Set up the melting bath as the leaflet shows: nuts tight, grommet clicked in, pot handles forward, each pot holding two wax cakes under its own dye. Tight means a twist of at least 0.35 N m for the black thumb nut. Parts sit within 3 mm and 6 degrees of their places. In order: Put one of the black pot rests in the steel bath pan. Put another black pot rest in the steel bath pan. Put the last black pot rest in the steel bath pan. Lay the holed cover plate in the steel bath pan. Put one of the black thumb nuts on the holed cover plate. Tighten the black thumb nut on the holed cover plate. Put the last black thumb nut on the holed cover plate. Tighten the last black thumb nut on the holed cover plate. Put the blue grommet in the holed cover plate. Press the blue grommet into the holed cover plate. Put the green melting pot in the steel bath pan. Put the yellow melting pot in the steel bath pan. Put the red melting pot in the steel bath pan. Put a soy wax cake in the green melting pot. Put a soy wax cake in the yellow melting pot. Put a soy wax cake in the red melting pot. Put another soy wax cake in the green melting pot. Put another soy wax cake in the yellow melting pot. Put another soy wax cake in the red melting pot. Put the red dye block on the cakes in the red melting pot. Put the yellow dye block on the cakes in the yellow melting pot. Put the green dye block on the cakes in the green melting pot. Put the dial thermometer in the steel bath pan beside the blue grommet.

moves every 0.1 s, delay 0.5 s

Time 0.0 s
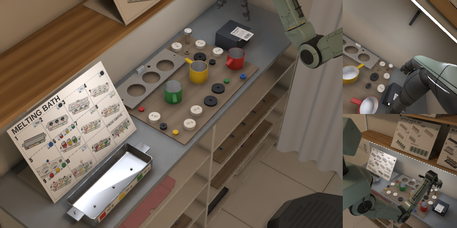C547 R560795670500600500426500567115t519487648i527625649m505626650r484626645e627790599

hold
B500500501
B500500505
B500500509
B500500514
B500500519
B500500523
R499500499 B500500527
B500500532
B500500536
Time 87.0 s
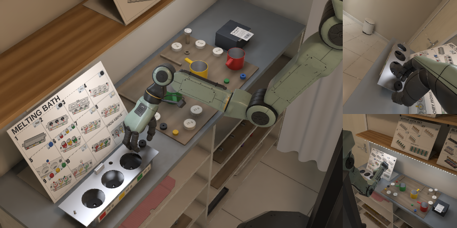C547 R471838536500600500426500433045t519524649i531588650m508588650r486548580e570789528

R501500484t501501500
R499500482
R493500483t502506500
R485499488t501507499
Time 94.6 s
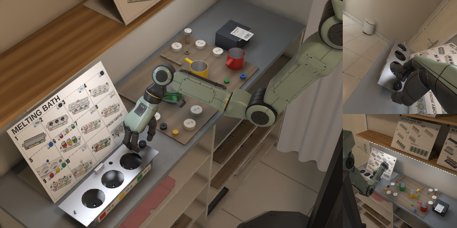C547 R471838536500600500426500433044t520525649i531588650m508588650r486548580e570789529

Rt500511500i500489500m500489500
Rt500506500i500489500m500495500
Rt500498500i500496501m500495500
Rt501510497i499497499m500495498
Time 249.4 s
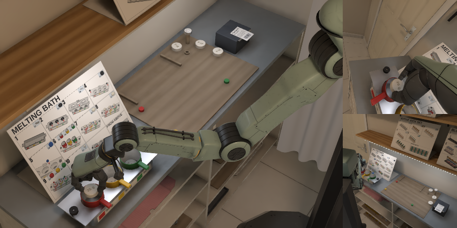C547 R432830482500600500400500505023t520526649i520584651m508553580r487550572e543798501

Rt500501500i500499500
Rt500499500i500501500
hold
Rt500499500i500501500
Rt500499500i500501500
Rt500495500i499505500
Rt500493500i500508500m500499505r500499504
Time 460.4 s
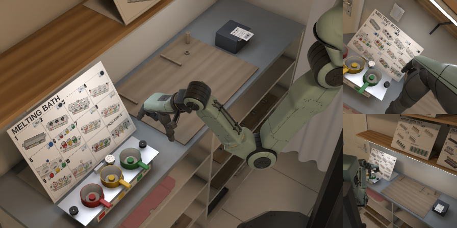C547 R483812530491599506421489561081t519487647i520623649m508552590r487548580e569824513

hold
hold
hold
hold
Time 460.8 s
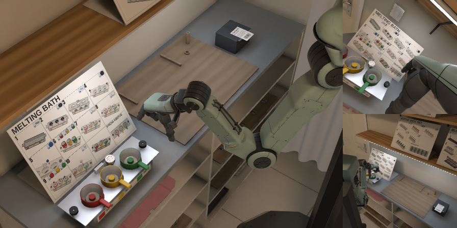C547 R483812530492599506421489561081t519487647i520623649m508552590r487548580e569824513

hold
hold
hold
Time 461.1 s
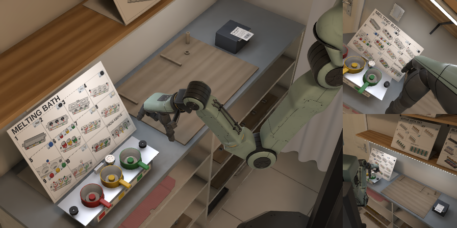C547 R483812530492599506421489561081t519487647i520623649m508552590r487548580e569824513

hold
hold
hold
hold
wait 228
done
